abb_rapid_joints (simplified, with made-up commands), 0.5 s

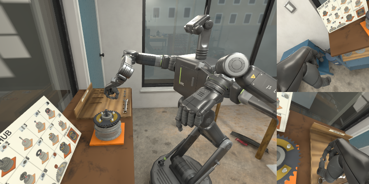R joints 100 32 -95 102 64 -105 116, 504 -168 170, -1 0 -100, 65 -76 -1, 5, tips 18 32 106, 18 60 108, 6 44 63, -10 43 56, -22 42 51. L joints 78 85 -40 126 87 -91 39, 361 359 300, 0 -1 -100, -100 1 0, 33, tips 15 -14 124, 15 -80 125, 6 -43 74, -10 -40 66, -21 -39 60. Torso joints 315. Base. Camera 672 671 617, -35 -83 -43, -92 39 0
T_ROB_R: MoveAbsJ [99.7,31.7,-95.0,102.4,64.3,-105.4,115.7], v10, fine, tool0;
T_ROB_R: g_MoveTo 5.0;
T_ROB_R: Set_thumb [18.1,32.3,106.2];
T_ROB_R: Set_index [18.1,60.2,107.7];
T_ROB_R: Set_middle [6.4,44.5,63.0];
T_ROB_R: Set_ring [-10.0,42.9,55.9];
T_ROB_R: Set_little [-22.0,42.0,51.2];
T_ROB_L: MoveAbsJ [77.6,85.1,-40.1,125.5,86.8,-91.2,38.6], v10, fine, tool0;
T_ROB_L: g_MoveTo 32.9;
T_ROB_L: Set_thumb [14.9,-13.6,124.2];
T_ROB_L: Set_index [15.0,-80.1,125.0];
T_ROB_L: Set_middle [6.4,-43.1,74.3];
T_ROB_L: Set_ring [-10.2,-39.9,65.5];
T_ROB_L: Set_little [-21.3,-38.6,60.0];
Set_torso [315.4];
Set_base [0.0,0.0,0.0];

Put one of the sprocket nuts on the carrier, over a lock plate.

T_ROB_R: MoveAbsJ [106.0,12.0,-107.5,86.9,76.6,-99.7,128.1], v200, fine, tool0;
T_ROB_R: g_MoveTo 0.0;
T_ROB_R: Set_thumb [17.8,36.8,103.5];
T_ROB_R: Set_index [19.2,53.4,104.5];
T_ROB_R: Set_middle [6.4,44.6,63.0];
T_ROB_R: Set_ring [-10.1,43.1,55.7];
T_ROB_R: Set_little [-21.6,42.1,51.3];
T_ROB_L: MoveAbsJ [77.5,84.6,-39.6,125.6,86.7,-91.7,38.9], v10, fine, tool0;
T_ROB_L: g_MoveTo 32.7;
T_ROB_L: Set_thumb [14.3,-13.4,124.4];
T_ROB_L: Set_middle [6.5,-42.8,73.9];
T_ROB_L: Set_ring [-10.3,-40.1,65.6];
T_ROB_L: Set_little [-20.9,-38.6,59.8];
Set_base [0.0,0.1,0.0];
